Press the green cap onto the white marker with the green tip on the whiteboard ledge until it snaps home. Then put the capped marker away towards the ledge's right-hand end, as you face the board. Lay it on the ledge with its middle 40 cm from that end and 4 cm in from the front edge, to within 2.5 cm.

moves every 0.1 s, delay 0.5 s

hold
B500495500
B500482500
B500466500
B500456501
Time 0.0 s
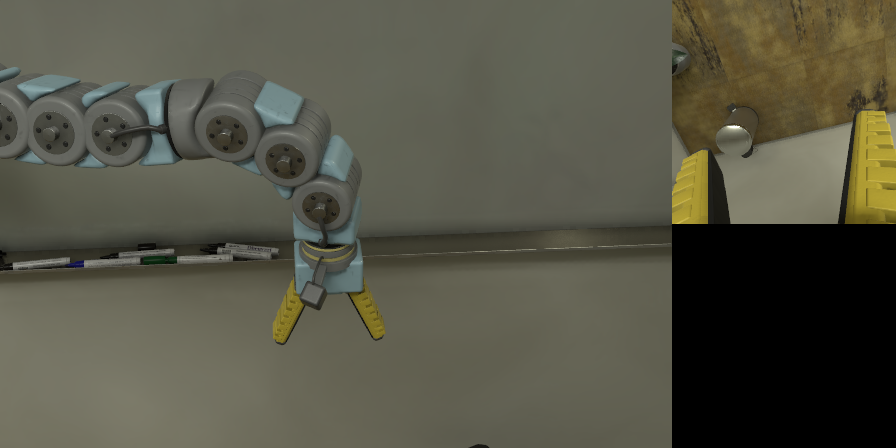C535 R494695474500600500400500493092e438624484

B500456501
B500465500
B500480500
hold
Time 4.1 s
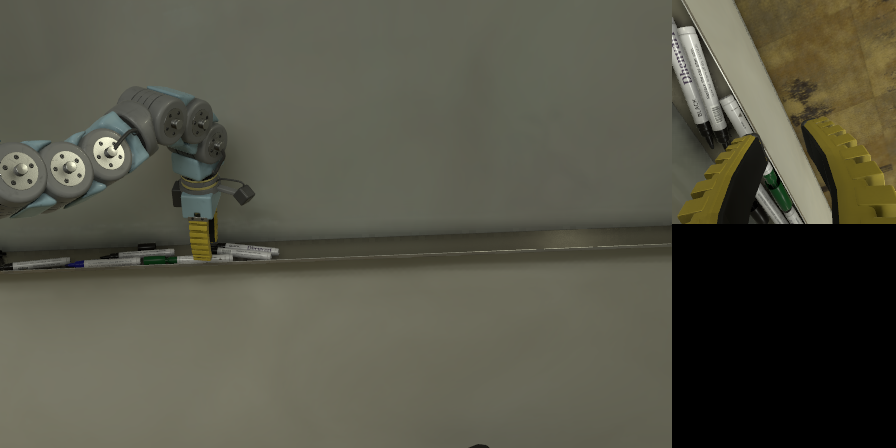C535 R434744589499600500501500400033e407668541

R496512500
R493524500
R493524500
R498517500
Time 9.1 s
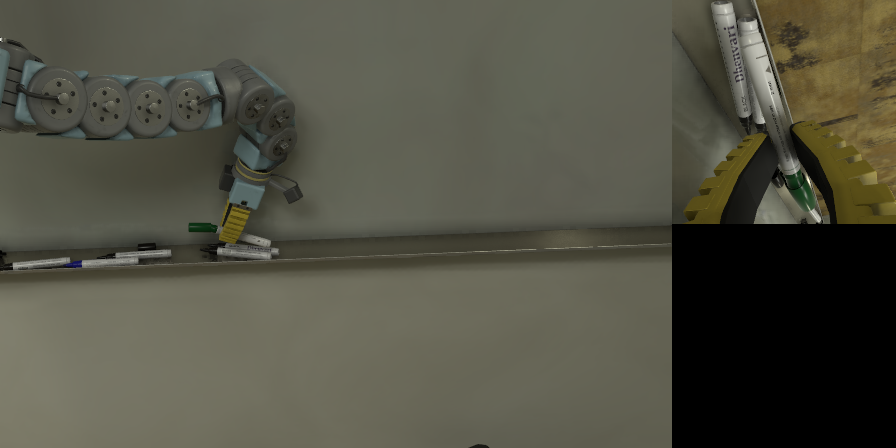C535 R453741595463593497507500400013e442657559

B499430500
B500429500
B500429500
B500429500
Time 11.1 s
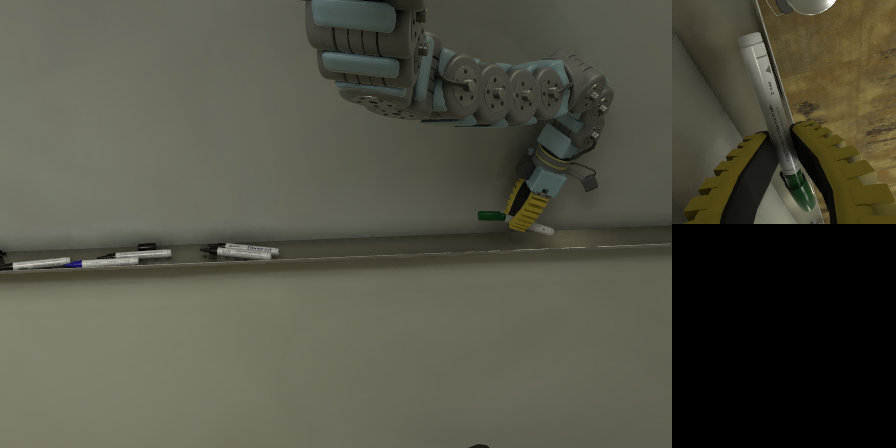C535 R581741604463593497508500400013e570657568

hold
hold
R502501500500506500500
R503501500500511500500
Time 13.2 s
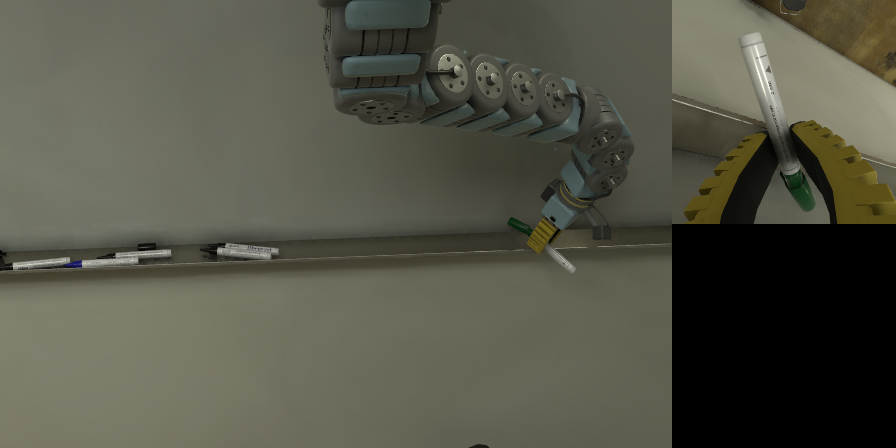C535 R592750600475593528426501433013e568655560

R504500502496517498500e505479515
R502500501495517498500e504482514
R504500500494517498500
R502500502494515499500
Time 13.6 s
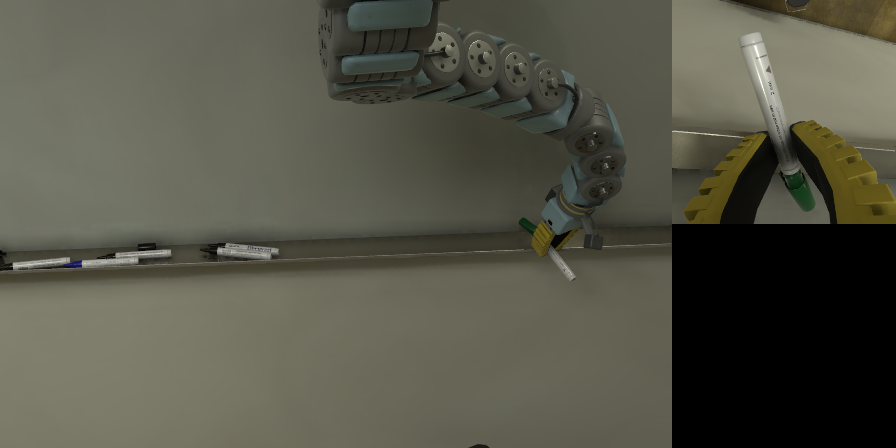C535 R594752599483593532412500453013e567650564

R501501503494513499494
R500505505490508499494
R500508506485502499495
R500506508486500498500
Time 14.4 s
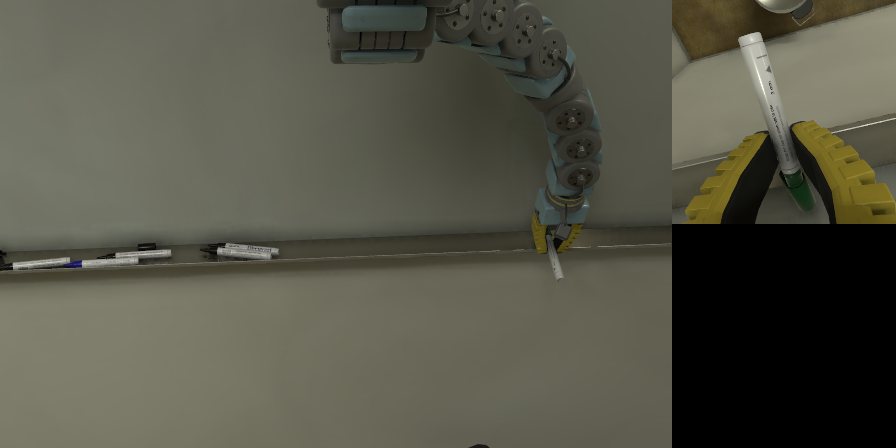C535 R596754601498599517400499493012e566644577

R499500511
R499500513
R499499514
hold
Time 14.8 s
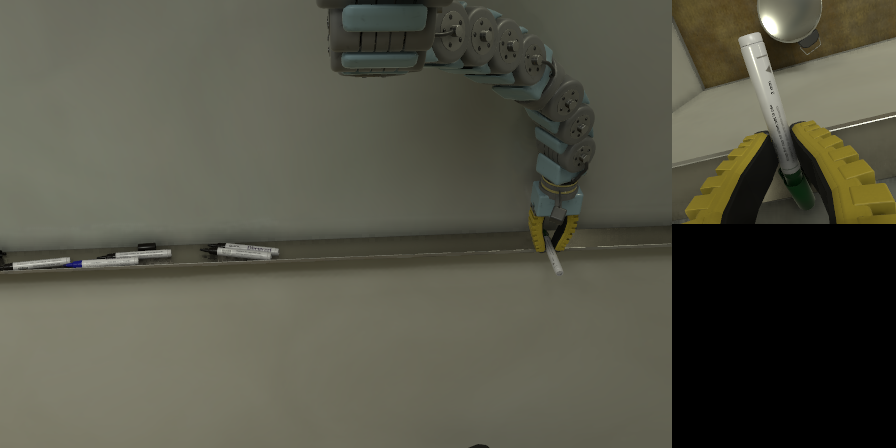C535 R596754603500600503400501493012e562649579

hold
hold
R499499506501500500500
R499499500499500500500
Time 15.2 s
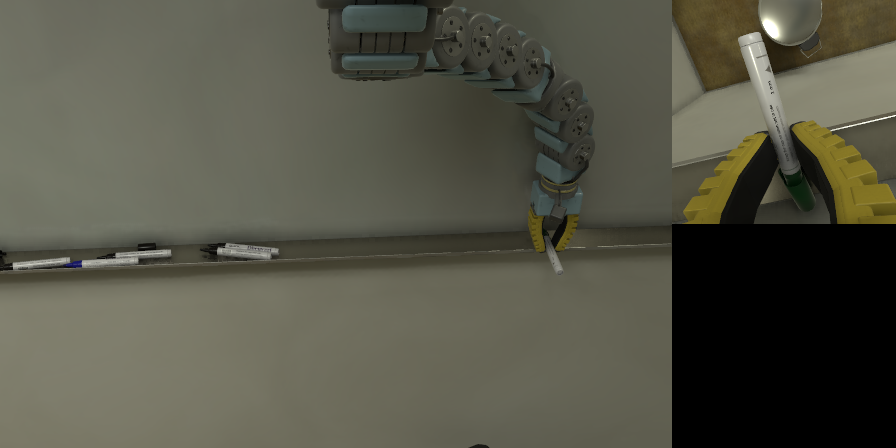C535 R596755604500600501400500493013e562650580

R499500498497500500500
R499501497496500500500
R499501498497500500500
R499500502
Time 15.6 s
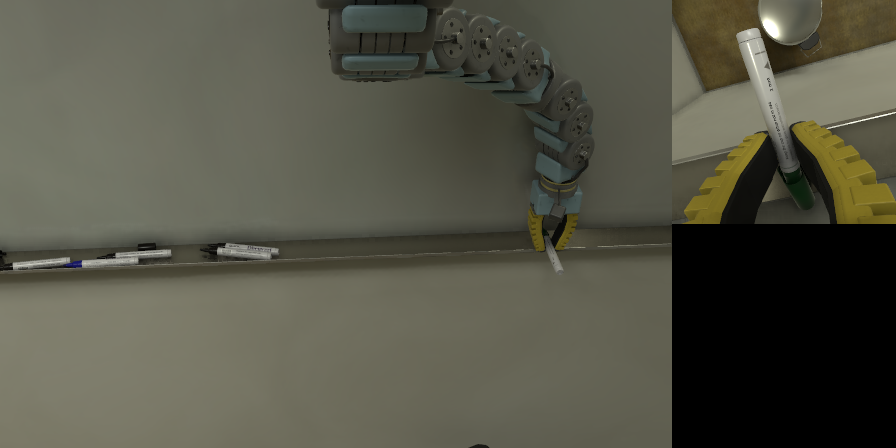C535 R596755604500600501400501493012e562650580

R499500504
R500500505
R500500504501500500500
R500500504502500500500
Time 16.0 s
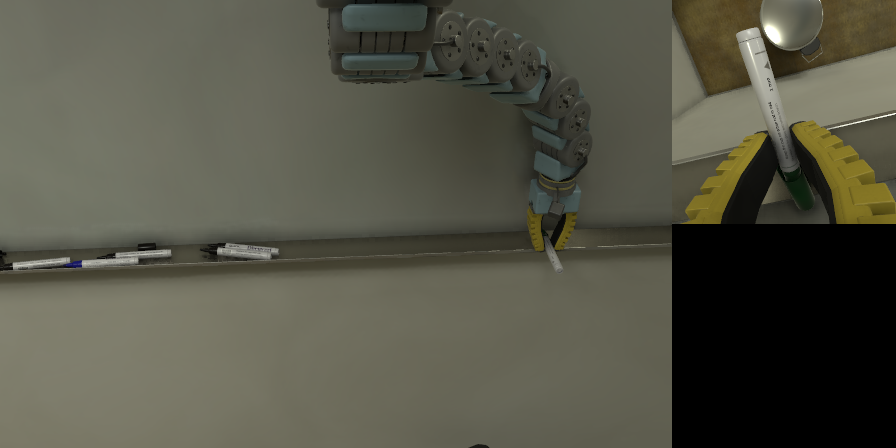C535 R595755604501600497400501493012e561652580

R499500504502500500500
R499500505502500500500
hold
hold
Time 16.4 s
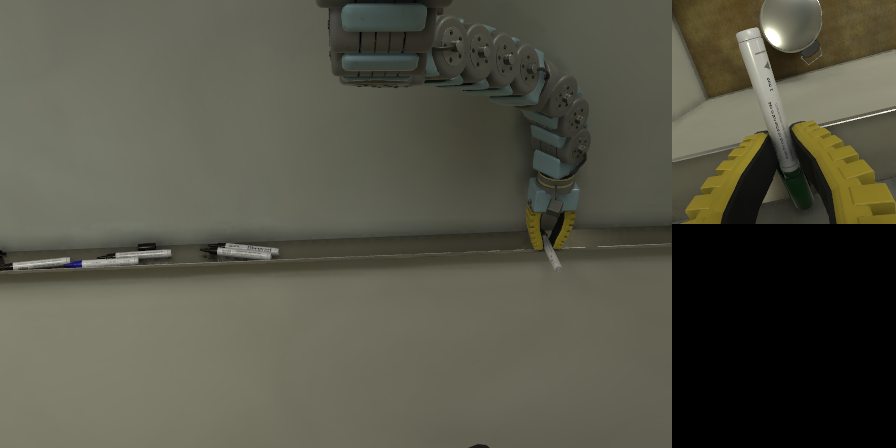C535 R595754605501600496400501493012e561653580

R499500506502500500500
R499500507
hold
hold
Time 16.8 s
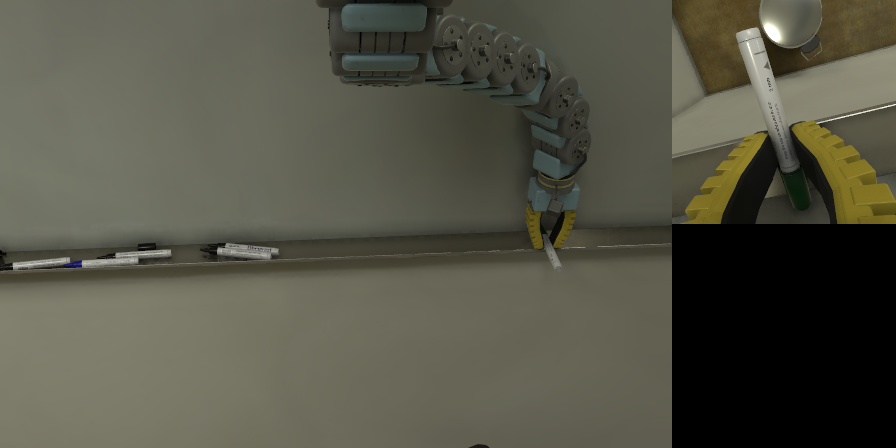C535 R595754606501600499400501493012e561652580

R499499501
R500498496502499500500
R501494492503494501500
R502490490503488501500
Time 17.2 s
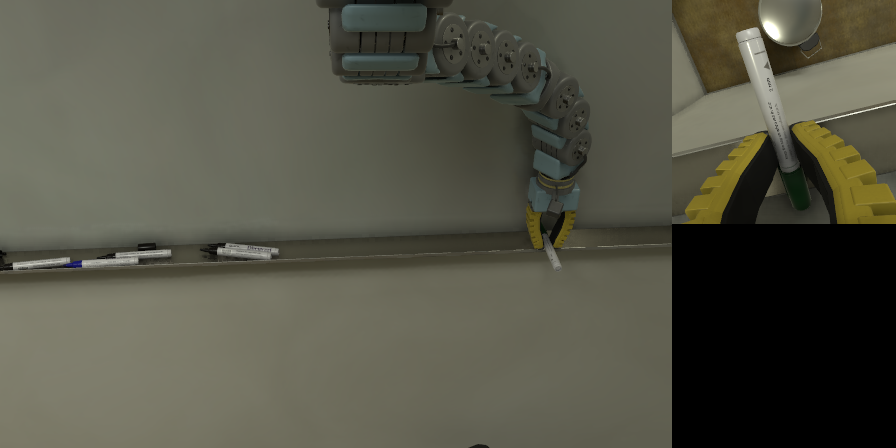C535 R595755606501600499400501493012e561652580

R501487494502484500500
R501488497501483500500
R504490499501483500500
R505493499501482499500
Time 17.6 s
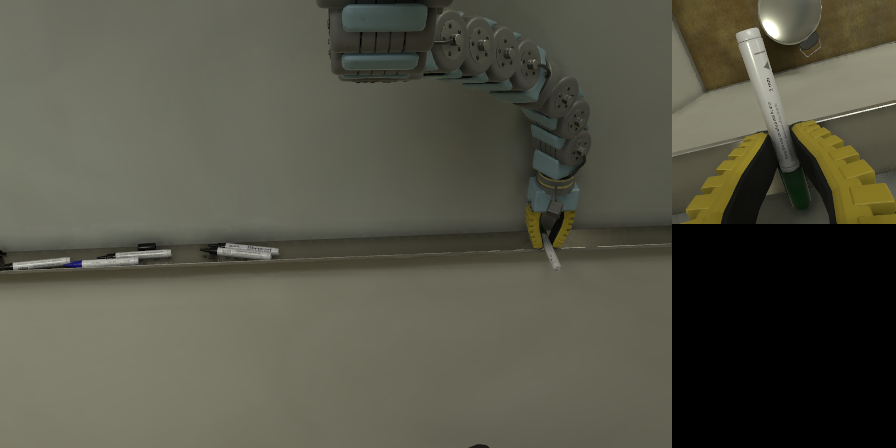C535 R595754605500600501400501491012e561648580

R505495500501482499500
R505498501500483499500
R506499501501483499500
R505499502502482499500
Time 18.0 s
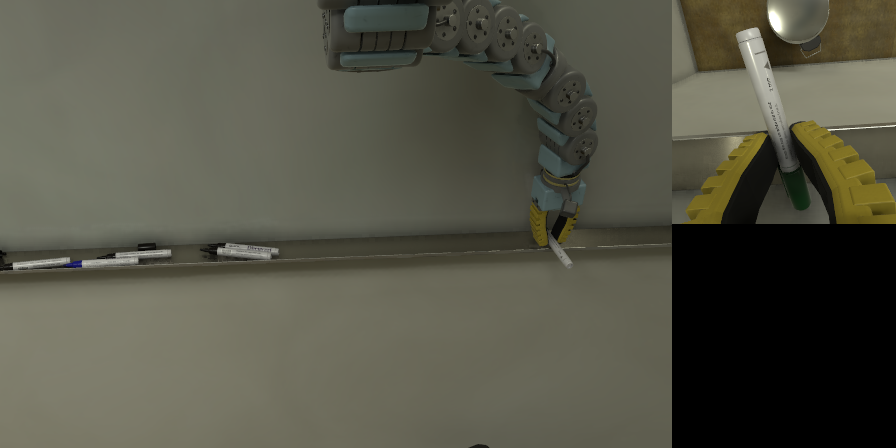C535 R596749603499600505405501468012e563642579

R505499502502482499500
R505500502501483499500
R505500504502483499500
R506499506503483499500
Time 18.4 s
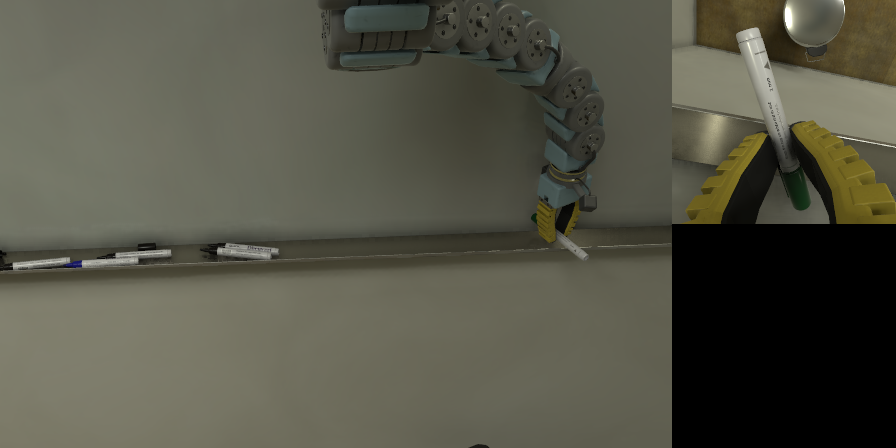C535 R599747603499600506420503441012e563642578

R506499508503483498500
R506500507503483498500
R504501506503483498500e503507495
R505501507503483497500e502508495
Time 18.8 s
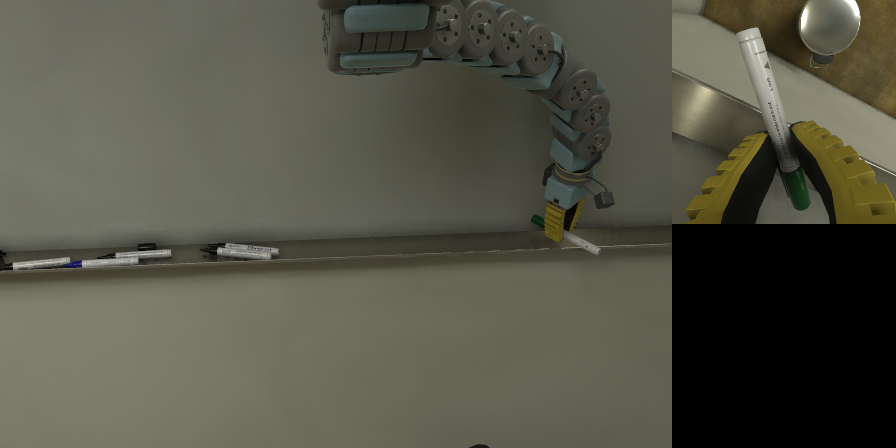C535 R601747603499600508436505423012e565644577

R504502510504483497500e502513493
R504506506504483497500e503519488
R505508504503483497500e504521484
R503508506504483497500e505521484
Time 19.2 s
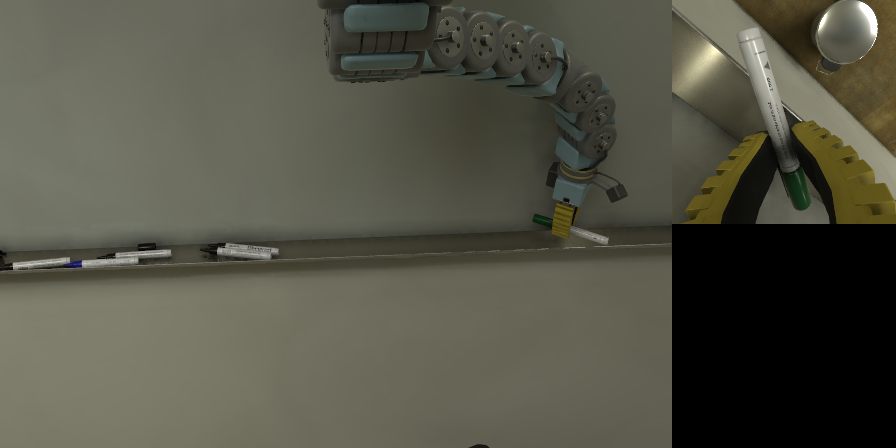C535 R603747606498599512458510410012e566648574

R501509505504484497500
R501509504504487498500
R500510504503493499500
R501511502
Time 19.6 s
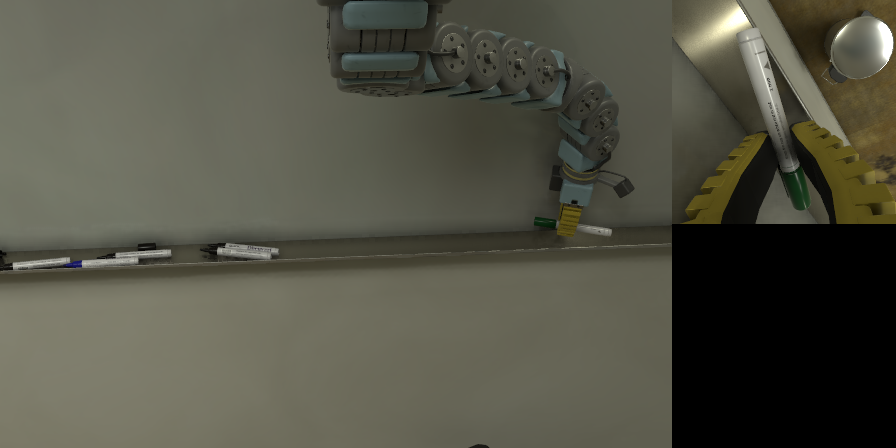C535 R605748610499599516488516402012e567655570

R500509502500500500500
R500505501
hold
hold
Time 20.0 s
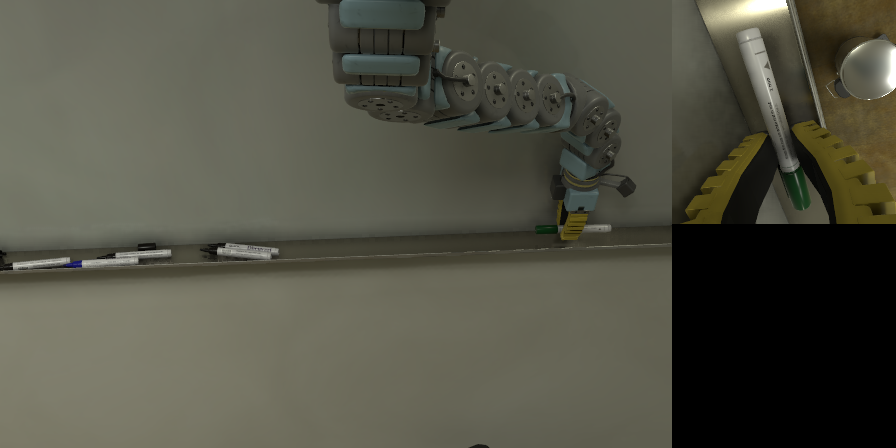C535 R606752612499598520506520402012e569662565

hold
hold
R501500500500500500512
hold
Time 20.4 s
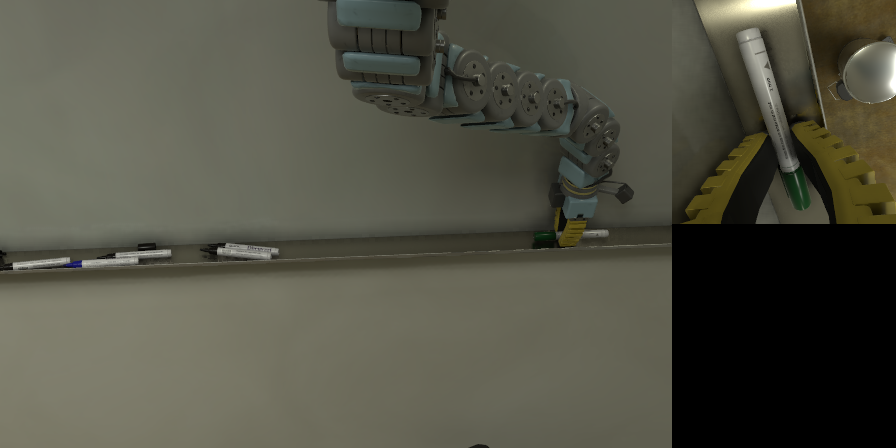C535 R605755613498598520507520402012e570662567

hold
hold
R500498500
R500492499
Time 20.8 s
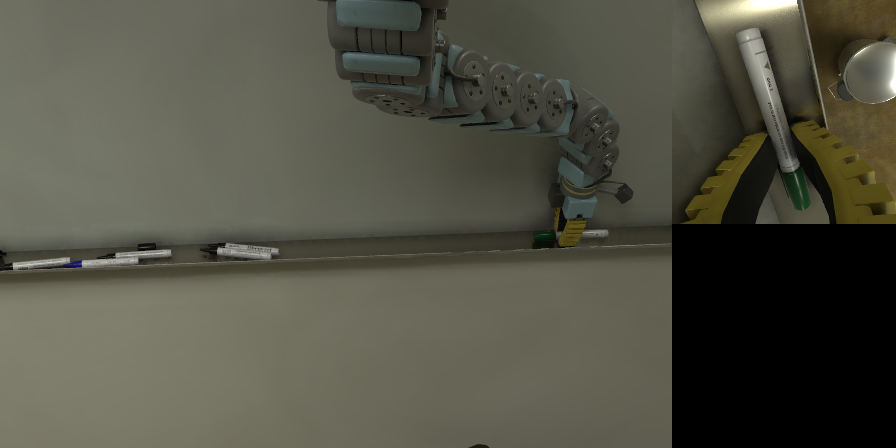C535 R605755613499598521507521402015e570662567

R500486496e495499489
R500479490e497499480
R500473486500500500519e501498472
R501471484e504494468
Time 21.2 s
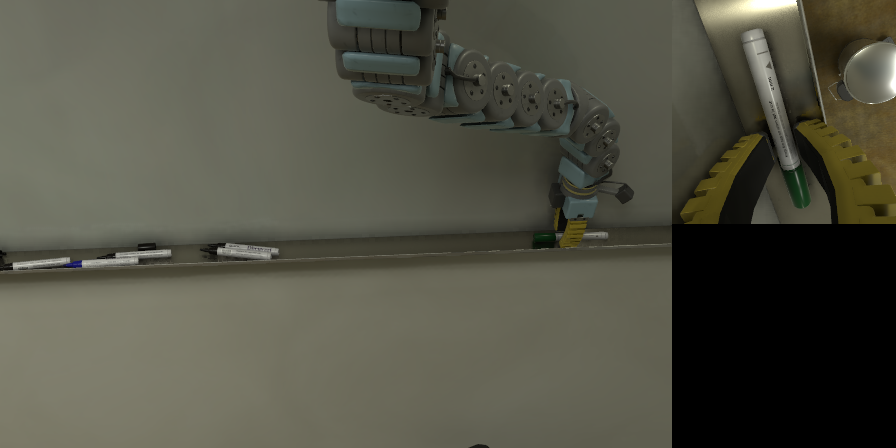C535 R606755613499598521507521402021e570662567

R501472482e507490467
R501475481500500501513e512491467
R501481484e514495471
R500490487e512499480
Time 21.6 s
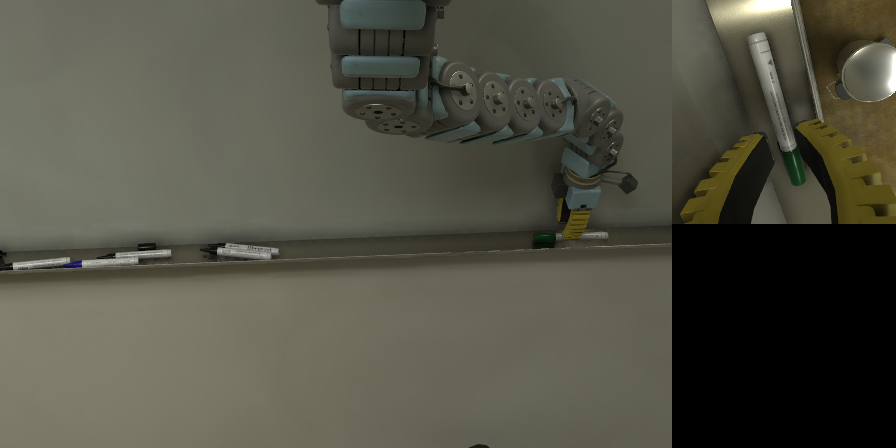C535 R606744609500598521507521403029e569661558

R500495494e506500490
Re503501498
hold
R500501499
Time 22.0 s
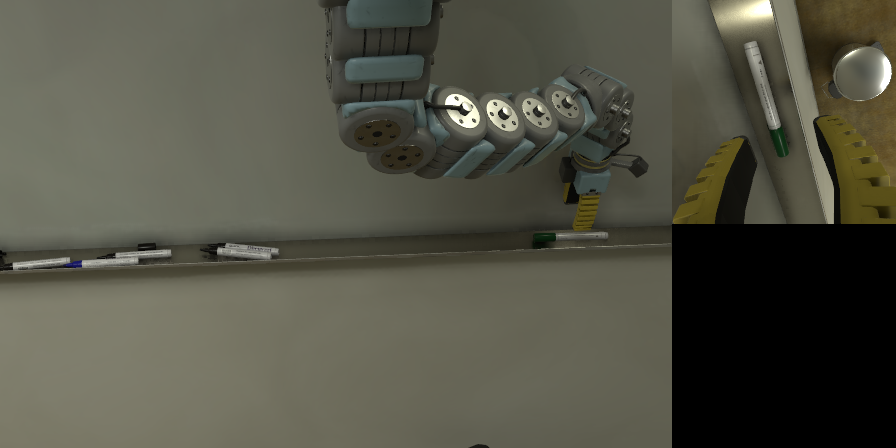C535 R607734602500598521508521403051e573658544

hold
hold
hold
hold
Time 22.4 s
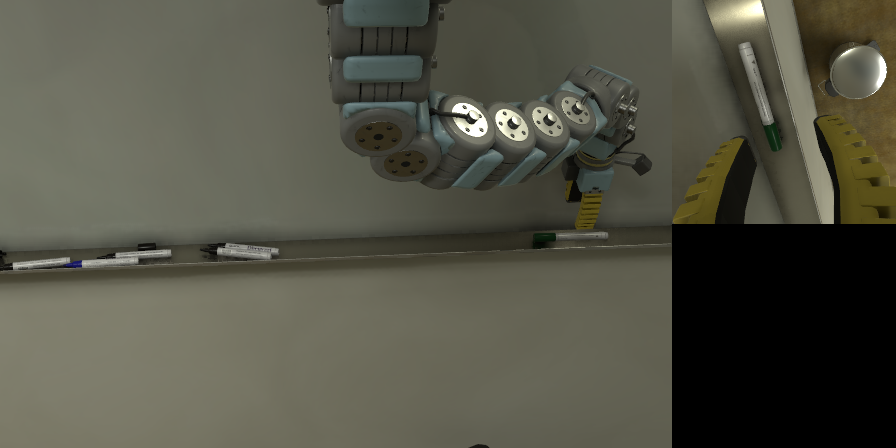C535 R606733601499598521507521403051e574658541

hold
hold
hold
hold
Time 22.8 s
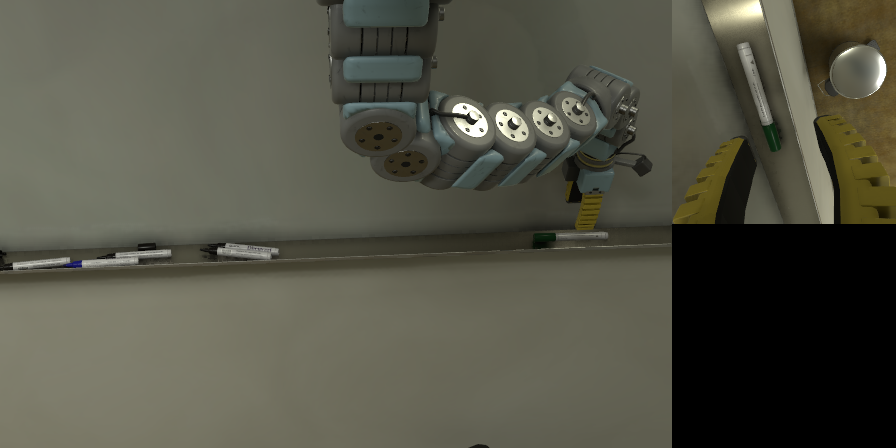C535 R606733601499598521507521403051e574658541

hold
hold
hold
hold
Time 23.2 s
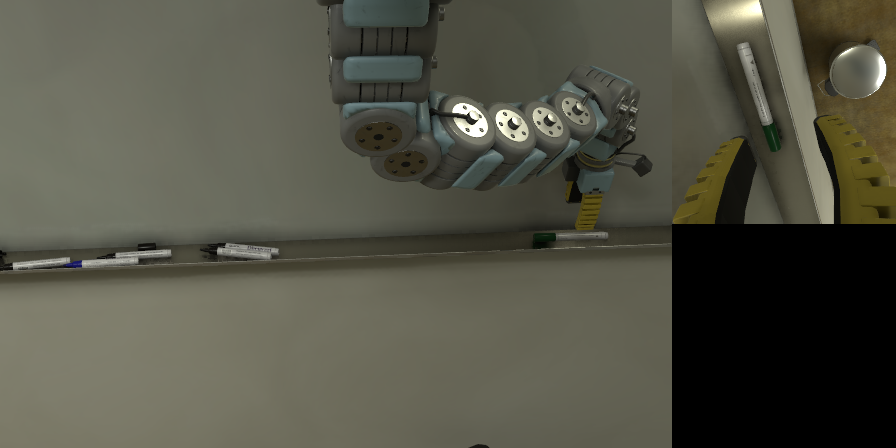C535 R606733601499598521507521403051e574658541

done
